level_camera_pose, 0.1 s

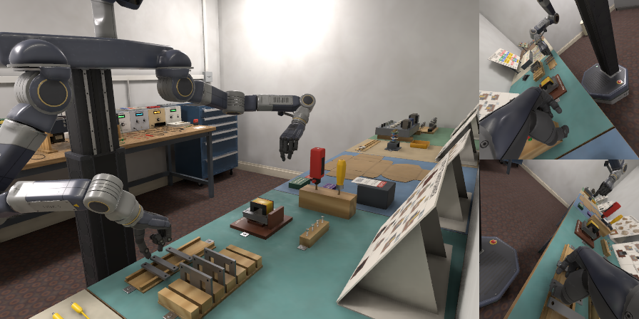R -233 442 747, 3 100 3, 61 -5 79, 12, tips 15 28 124, 15 65 125, 6 44 74, -10 40 66, -22 39 60. L 185 315 1228, -3 100 -3, 61 4 79, 15, tips 15 -26 125, 15 -68 126, 6 -43 74, -10 -40 66, -21 -39 60. Base. Camera 479, 0 25 97, 100 2 0
R442610437503600503561495579012t500500500i500500500m500500500r500500500l500500500 L546579557497600497561504579015t500500500i500500500m500500500r500500500l500500500 B500500500

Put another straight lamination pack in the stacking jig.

R441614437503600503561495579012 Ll501500500
